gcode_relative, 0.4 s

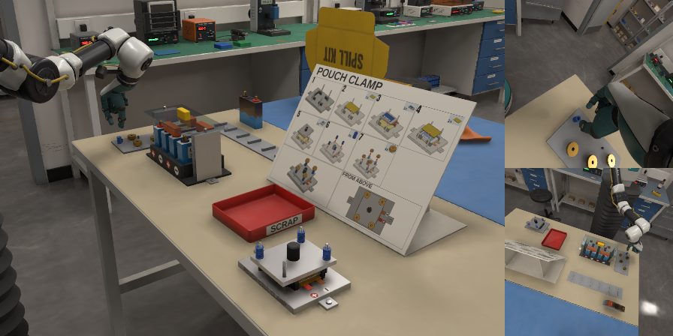R 573 -30 71, 0 -1 -100, 13 99 -1, 15, tips 15 26 125, 15 68 125, 7 43 74, -10 40 66, -22 39 60. Base. Camera -400 -1070 514, 79 47 -40, 51 -86 -1

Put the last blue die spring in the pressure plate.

G91 G1 X3.0 Y-0.1 Z-28.5 A0.3 B-0.2 C-0.3 S14.9
